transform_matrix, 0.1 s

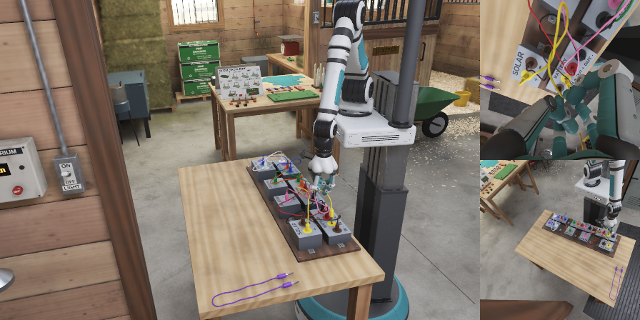R 269 313 189, 0 0 -100, -97 25 0, 21, tips 0 28 100, 26 -8 109, 8 10 147, -9 10 147, -26 -8 108. Base. Camera 576 1509 891, 0 -91 -42, -100 2 -5
matrix: -0.254 -0.967 0.002 0.269 -0.967 0.254 0.000 0.313 -0.001 -0.001 -1.000 0.189; gripper: 0.021; thumb: 0.000 0.028 0.100; index: 0.026 -0.008 0.109; middle: 0.008 0.010 0.147; ring: -0.009 0.010 0.147; little: -0.026 -0.008 0.108
base: 0.000 0.000 0.000

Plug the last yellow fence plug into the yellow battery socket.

matrix: -0.253 -0.967 0.002 0.269 -0.967 0.253 0.001 0.313 -0.001 -0.002 -1.000 0.186; gripper: 0.018; thumb: 0.000 0.028 0.099; middle: 0.007 0.010 0.147; ring: -0.007 0.010 0.147; little: -0.026 -0.008 0.109
